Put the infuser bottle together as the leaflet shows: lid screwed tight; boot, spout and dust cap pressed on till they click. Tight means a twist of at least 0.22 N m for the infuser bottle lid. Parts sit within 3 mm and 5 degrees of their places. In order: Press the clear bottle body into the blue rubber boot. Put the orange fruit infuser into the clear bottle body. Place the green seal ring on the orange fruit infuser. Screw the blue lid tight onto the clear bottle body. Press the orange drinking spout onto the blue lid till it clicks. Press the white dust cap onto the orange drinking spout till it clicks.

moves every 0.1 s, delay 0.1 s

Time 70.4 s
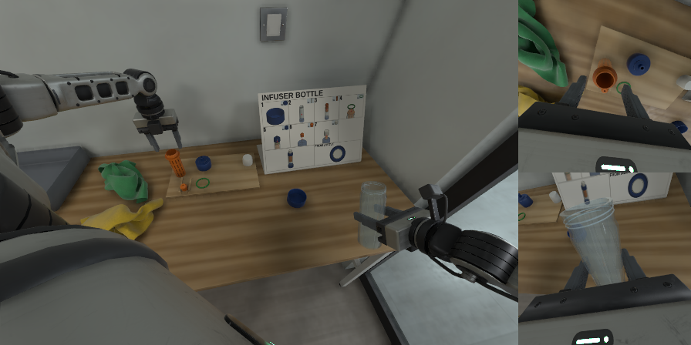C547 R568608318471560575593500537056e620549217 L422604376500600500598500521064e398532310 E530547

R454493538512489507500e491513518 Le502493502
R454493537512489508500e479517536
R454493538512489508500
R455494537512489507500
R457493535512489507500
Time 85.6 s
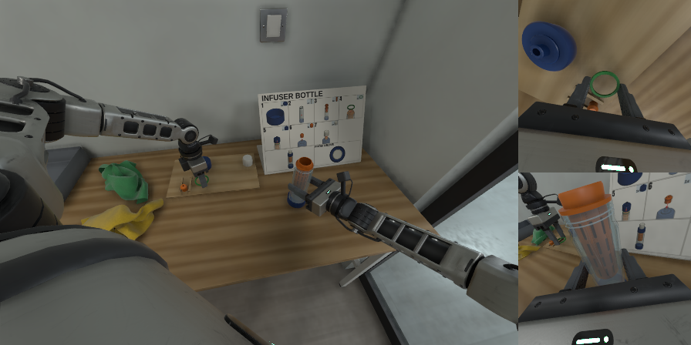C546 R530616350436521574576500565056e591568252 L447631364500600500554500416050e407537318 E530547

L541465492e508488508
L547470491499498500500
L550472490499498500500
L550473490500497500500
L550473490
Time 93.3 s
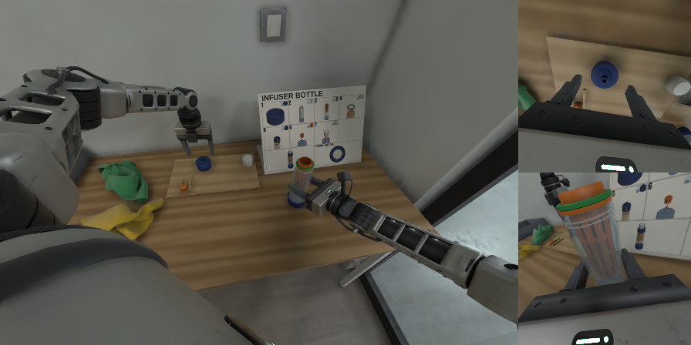C546 R530616350437521574576500565056e591568252 L444621388500600500600500504080e420538326 E530547

L500527500
L500524500
L501519500
L500510500
hold
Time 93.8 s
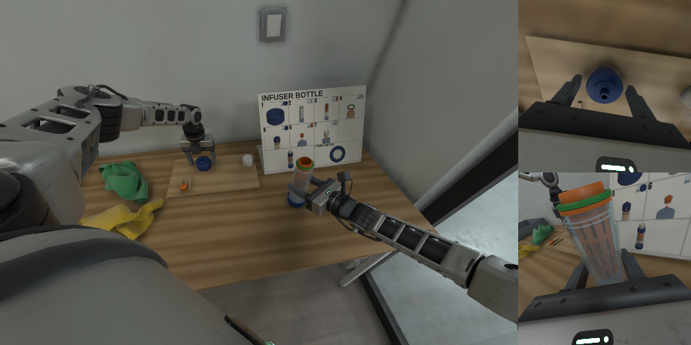C546 R530616350437521574576500565056e591568252 L444634387500600500600500504080e424545327 E530547

hold
L500500500500500500460
L500500500500500500460
L500501500500500500460
L500501500500500500490
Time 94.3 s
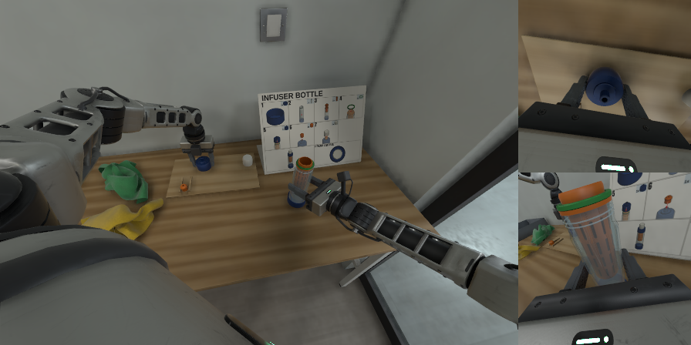C546 R530616350437521574576500565056e591568252 L444635387500600500600500504060e425545327 E530547

L500500500500500500490
L500500500500500500490
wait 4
L503487499500497500500
L509473496500494500500
L523468490500491500500
L537471484499490500500e496480501
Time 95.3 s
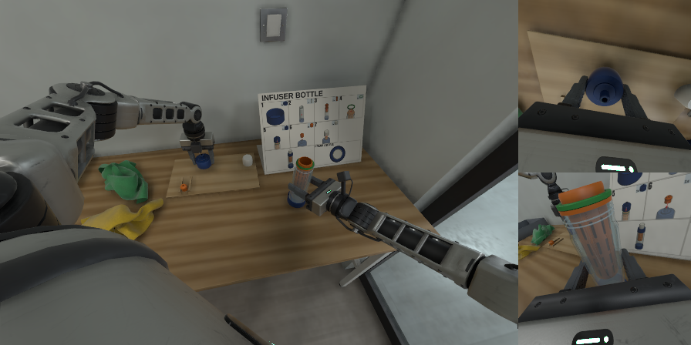C546 R530616350437521574576500565056e591568252 L445629387500600501600500509059e422542326 E530547

L544473481499489500500
L545474479500489499500
L544474479500489499500
L544473480500489500500
L544473480499489500500e513487507
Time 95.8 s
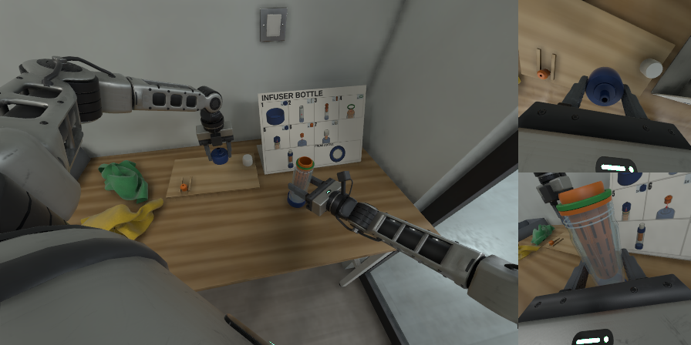C546 R530615350437521574576500565056e591568252 L467614377500600501596499528059e421533327 E530547

L544474480499490500500e515487506
L544474480500490500500e519487507
L544474480500489500500
L544473480499489500500
L544473480499489500500
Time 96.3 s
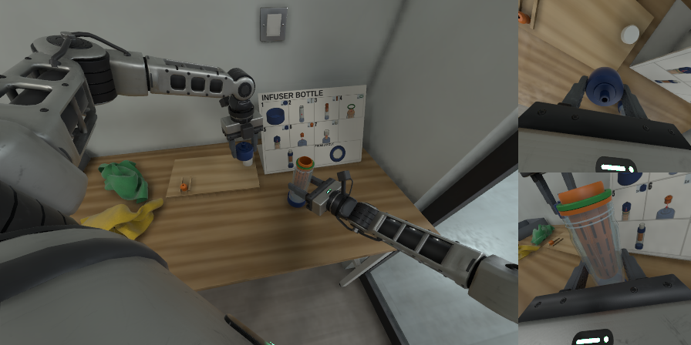C546 R530615350437521574576500565056e591568252 L490600366500600501589500546059e430526331 E530547

L544474480500489500500
L544474480500489499500
L544473480500490499500e532485503
L544473480500490500500e535483501
L544474480500489500500
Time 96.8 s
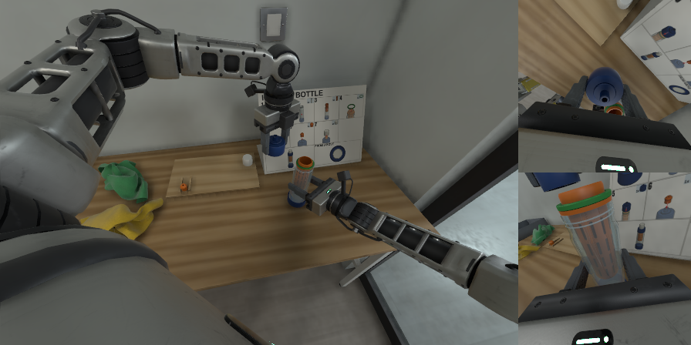C546 R530615350437521574576500565056e591568252 L514585355500600500578500563059e445520333 E530547

L542478481500489500500
L532497486500489499500
L520517491500490499500
L509523497500493500500
L503516499500496500500
